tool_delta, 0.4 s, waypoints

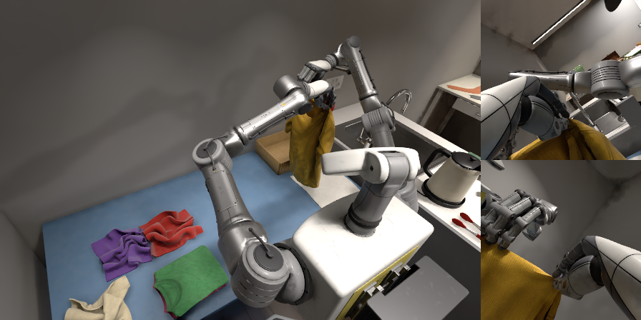R 292 542 1088, -49 82 -31, -70 -58 -43, 0, tips 18 48 133, 25 62 136, 7 58 134, -11 54 131. L 364 544 964, 49 82 30, -70 57 -43, 0, tips 18 -48 132, 25 -61 135, 7 -59 135, -11 -55 131. Base. Camera 1081, 4 66 75, 100 -5 0

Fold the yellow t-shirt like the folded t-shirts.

R500499509500499500500t501518491i497484494m500494497r500501500 L501507505501501500500t502482492i497514494m499506497r500499500 B500500500
